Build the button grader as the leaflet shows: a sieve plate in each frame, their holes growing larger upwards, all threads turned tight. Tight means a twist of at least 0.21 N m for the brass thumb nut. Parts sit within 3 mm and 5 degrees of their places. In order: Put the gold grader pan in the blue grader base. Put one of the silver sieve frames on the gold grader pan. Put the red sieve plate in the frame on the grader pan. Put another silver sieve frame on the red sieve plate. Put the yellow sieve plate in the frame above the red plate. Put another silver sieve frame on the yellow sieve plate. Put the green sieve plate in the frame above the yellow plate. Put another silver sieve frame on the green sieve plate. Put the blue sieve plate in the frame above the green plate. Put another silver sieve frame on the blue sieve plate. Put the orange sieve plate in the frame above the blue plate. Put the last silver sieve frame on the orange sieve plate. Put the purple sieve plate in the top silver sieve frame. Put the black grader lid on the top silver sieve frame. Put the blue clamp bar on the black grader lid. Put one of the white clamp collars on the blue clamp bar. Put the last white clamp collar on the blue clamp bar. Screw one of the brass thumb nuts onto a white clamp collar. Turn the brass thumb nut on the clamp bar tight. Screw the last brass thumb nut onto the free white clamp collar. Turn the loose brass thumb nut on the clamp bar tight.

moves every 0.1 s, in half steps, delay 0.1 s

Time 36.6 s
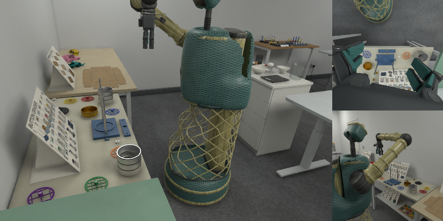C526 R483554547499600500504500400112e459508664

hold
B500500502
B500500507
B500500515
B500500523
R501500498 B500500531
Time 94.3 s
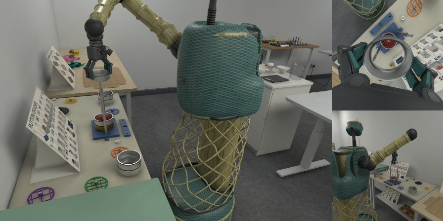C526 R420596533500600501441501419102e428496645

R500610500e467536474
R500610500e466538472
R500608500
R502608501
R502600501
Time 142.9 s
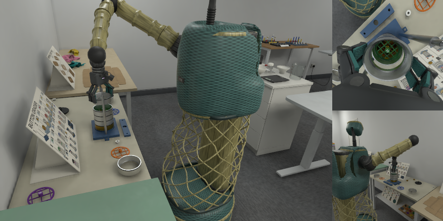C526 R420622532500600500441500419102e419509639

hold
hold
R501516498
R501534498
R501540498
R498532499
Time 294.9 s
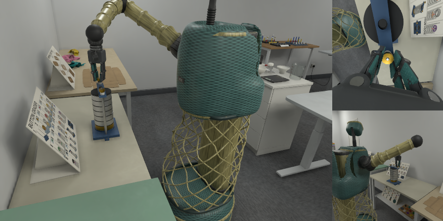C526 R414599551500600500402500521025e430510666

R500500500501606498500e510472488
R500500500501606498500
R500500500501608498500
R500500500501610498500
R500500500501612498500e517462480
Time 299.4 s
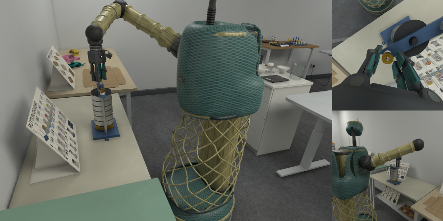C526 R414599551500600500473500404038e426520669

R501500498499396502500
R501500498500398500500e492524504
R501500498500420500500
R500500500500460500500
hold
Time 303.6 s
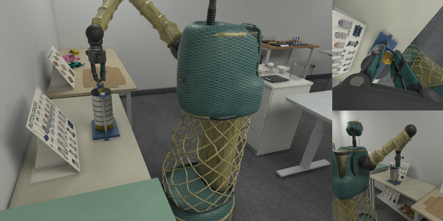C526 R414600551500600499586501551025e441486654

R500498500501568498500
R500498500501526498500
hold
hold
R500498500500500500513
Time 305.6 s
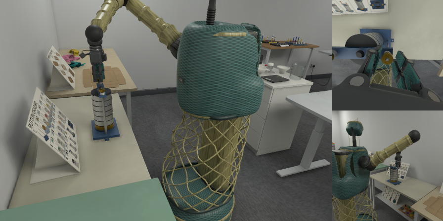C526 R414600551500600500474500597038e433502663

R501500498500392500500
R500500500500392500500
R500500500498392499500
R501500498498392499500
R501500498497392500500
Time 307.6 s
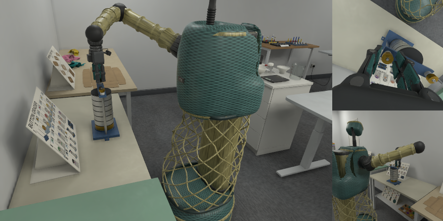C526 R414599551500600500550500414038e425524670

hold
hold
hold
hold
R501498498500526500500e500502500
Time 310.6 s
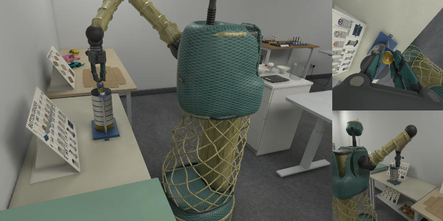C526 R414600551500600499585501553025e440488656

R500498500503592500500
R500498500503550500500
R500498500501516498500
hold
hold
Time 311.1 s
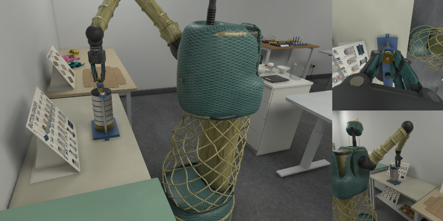C526 R414600551500600500600500503025e445479648

R500498500500500500512
hold
hold
hold
R500500500500482500500e491516511
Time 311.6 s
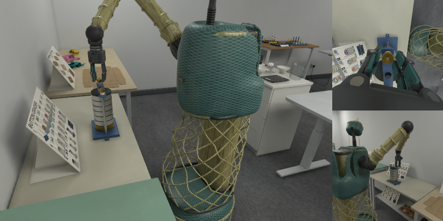C526 R414600551500600500600500503038e445479648

R501500498500442500500
R500500500500408500500
R500500500500396500500
R501500498500394500500
R501500498500394500500
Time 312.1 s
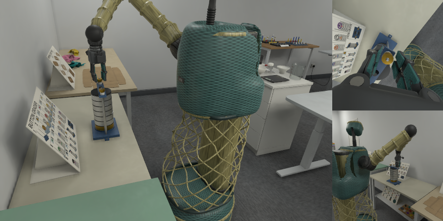C526 R414600551500600500577500564037e440487655

R501500498498394499500
R500500500498394499500
R500500500497392500500
R501500498499394502500e481544523
R501500498500394500500
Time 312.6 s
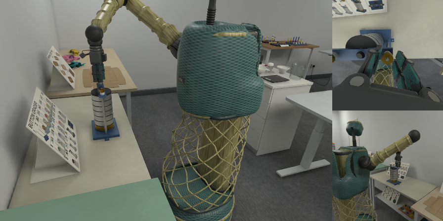C526 R414600551500600500479500598037e433502663

R501500498500394500500
R501500498498394499500
R501500498498394499500
R500500500499394502500
R500500500499394502500
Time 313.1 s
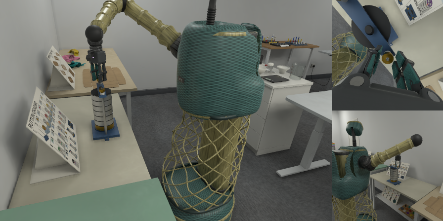C526 R414600551500600500407500536037e430510666

R501500498500394500500
R501500498500394500500
R501500498498392499500e489532509
R501500498498392499500
R500500500500394500500
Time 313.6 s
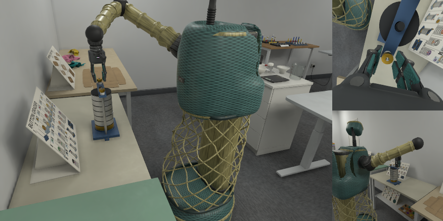C526 R414600551500600500413500450037e428516668

R501500498499394502500
R501500498500394500500
R500498500500394500500
R500500500498394499500
R501500498498394499500
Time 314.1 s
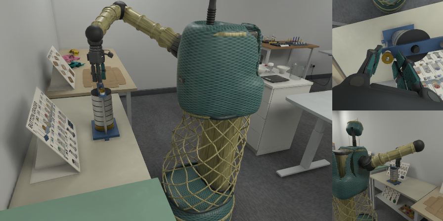C526 R414600551500600500494500400037e426521669

R501500498500410500500e493522505
R501500498500450500500
hold
hold
R501500498499500502462
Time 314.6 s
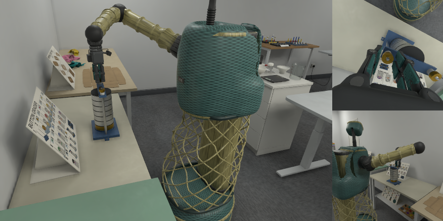C526 R414600551500600500544500410037e425525670

hold
hold
hold
R501498498500504500500
R501498498501536498500
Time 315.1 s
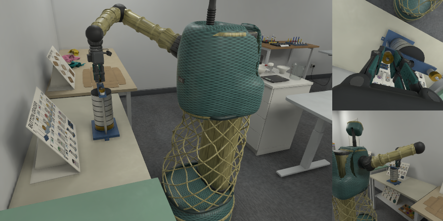C526 R414600551500600500544500410025e425525670

R501498498501578498500
R501498498502600501500
R501498498502606501500
R501498498501606498500
R501498498501606498500e504482495
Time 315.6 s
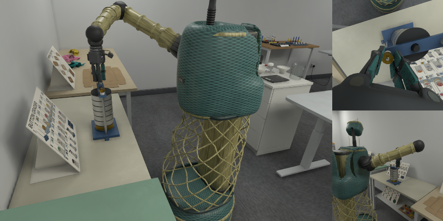C526 R414600551500600500469499405025e426521669

R501498498501606498500
R501498498503606500500
R501498498503608500500
R501498498501608498500
R501498498501606498500e508480494
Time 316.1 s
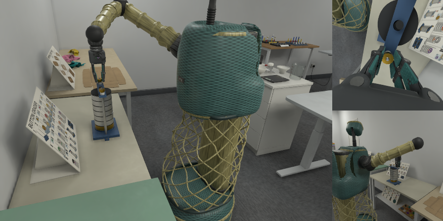C526 R414600551500600500401499483025e428514667

R501498498501606498500
R501498498501606498500
R501498498501606498500
R501498498501608498500
R500498500501608498500e510472488
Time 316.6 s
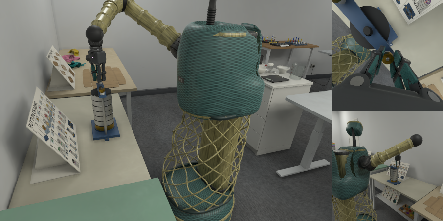C526 R414600551500600500432500573025e431506665

R500498500501606498500
R500498500500606500500
R500498500502606501500
R500498500503606500500
R500498500503608500500e517462477
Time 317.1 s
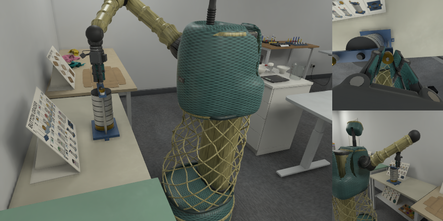C526 R414600551500600499523501597025e435497661

R500498500503608500500
R500498500503606500500
R500498500503606500500
R500498500503606500500
R500498500503604500500
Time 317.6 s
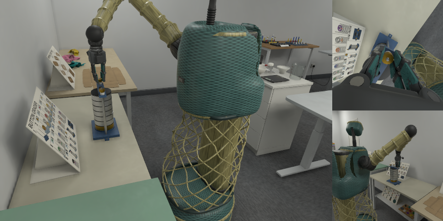C526 R414600551500600499590501543025e440488655

R500498500503570500500e518468473
R500498500501528498500
hold
hold
R500498500501500498513
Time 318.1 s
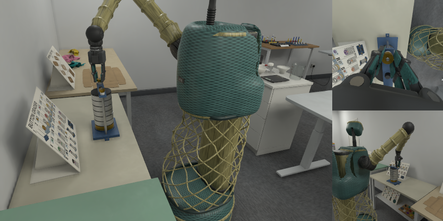C526 R414600551500600500600500503025e444481650

hold
R500498500
hold
R501500498500482500500
R501500498499442502500
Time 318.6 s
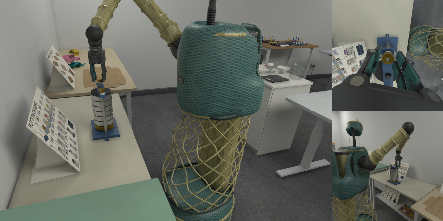C526 R414600551500600500600500504038e444481650

R500500500499408502500
R500500500500394500500
R500500500500392500500
R501500498500390500500
R501500498500390500500
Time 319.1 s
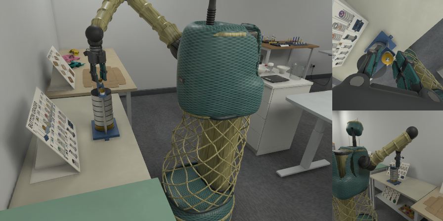C526 R414600551500600500561500579038e438491657

R501500498498392499500
R501500498498392499500
R501500498500392500500
R501500498499392502500
R501500498497392500500e484540518
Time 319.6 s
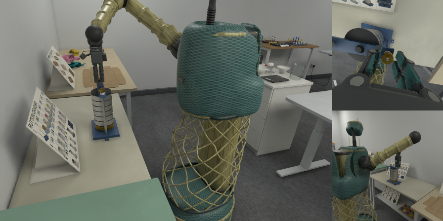C526 R414600551500600500456500590038e432504663

R500500500498392499500
R500500500500392500500
R501500498500392500500
R503500500500392500500
R501500498497392500500
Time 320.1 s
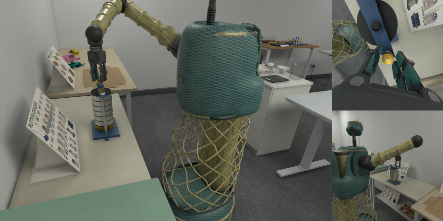C526 R414600551500600500402500522038e429511666

R500502500498394499500e489532509
R500500500500396500500
R501500498500396500500
R501498498500396500500
R501500498500398500500
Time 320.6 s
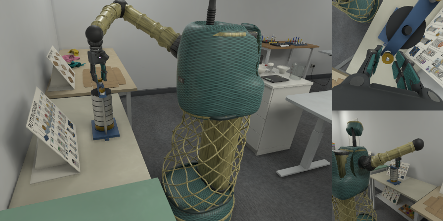C526 R414600551500600500435500424038e427519668

R500500500497396500500
R501500498498396499500
R501500498500402500500
R500498497500436500500
R501500498500476500500
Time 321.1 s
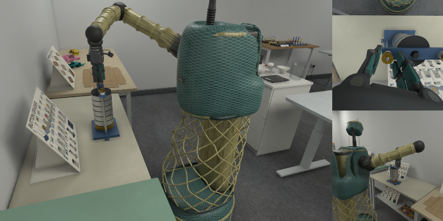C526 R414600551500600500510500401038e425522669

R502500501500496500500
hold
R501500498500500500462
hold
R501498498
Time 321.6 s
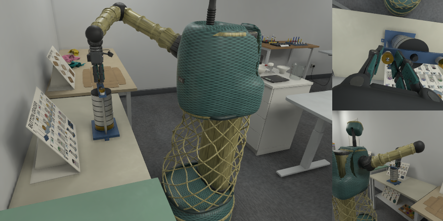C526 R414600551500600500515500401025e425523669

hold
R501498498500506500500
R501498498500538500500e500500500
R501498498500578500500
R501498498500600500500
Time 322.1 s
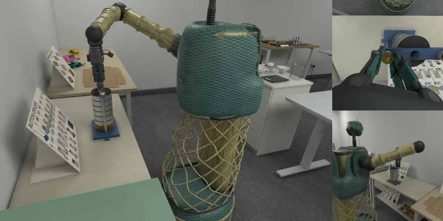C526 R414600551500600500487500401025e426522669

R501498498502604501500
R501498498503602500500
R500498500501604498500e505484497
R500498500501604498500
R500498500501604498500
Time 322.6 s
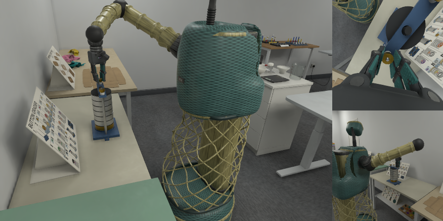C526 R414600551500600499411500454025e427517668

R501498498503602500500
R501498498503602500500
R500498500501604498500e508478491
R500498500501608498500
R500498500501608498500
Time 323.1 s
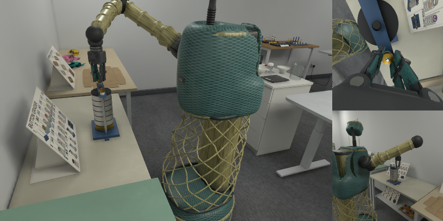C526 R414600551500600500407500538025e429512666

R500498500501608498500
R500498500501610498500e512470489
R500498500501610498500
R500498500503610500500
R500498500503610500500e516464482
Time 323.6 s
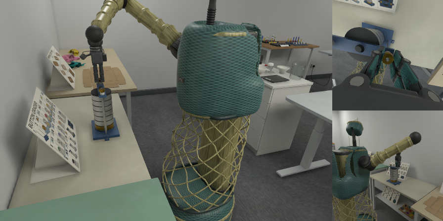C526 R414600551500600499493501600025e433501662

R500498500503608500500
R500498500503608500500
R500498500503608500500
R500498500503608500500
R500498500503590500500e519460474
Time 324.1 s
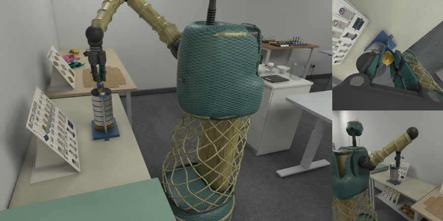C526 R414600551500600500580500561025e439490656

R500498500502550501500
hold
R500498500500506500500
hold
R500498500500504500522
hold
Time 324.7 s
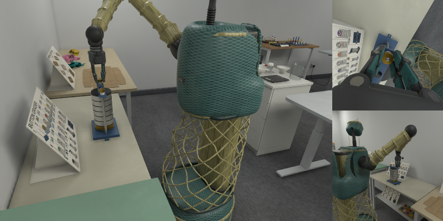C526 R414600551500600500590500543026e440488655

hold
hold
hold
hold
R500476500500492500522
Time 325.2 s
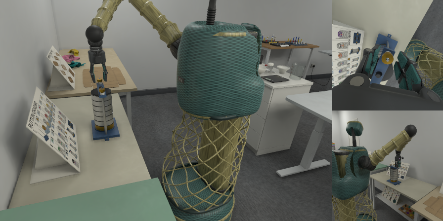C526 R414600551500600500591500542048e440488655

R500450500500482500500
R501432498500472500500
R504428498500466500500
R510426498500464500500
R520424501500464500500
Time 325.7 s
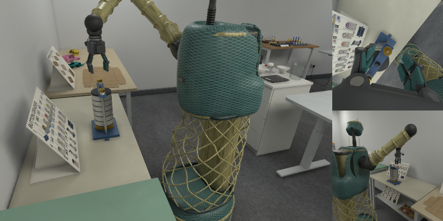C526 R415583551500600500577500563070e445487661

R537434503500464500500
R553448503500464500500e515502526
R558466502501464498500
R559476505501464498500
R554482504500470500500
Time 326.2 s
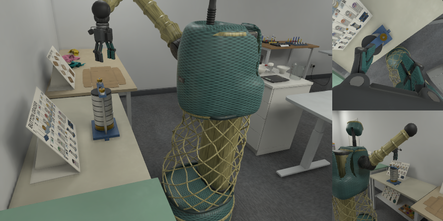C526 R426571552500600500555500584070e448486667

R547486503500478500500
R527492502500488497500
hold
hold
hold
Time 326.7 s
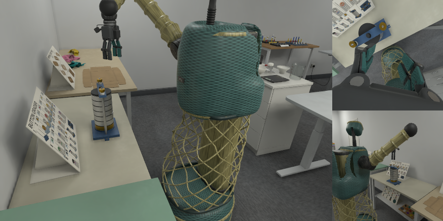C526 R434569553500600500542500591070e450487670

hold
hold
hold
hold
R501500498
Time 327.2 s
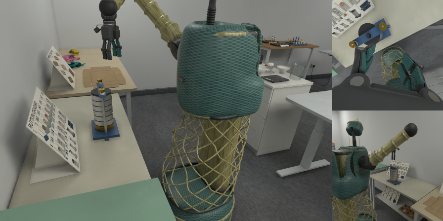C526 R434569553501600500543500590070e450487670

hold
hold
hold
hold
hold
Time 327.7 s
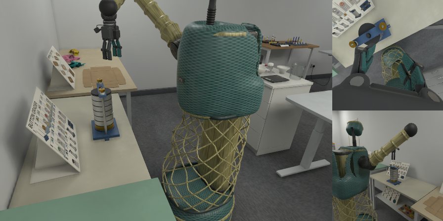C526 R434569553501600500543500590070e450487670

done
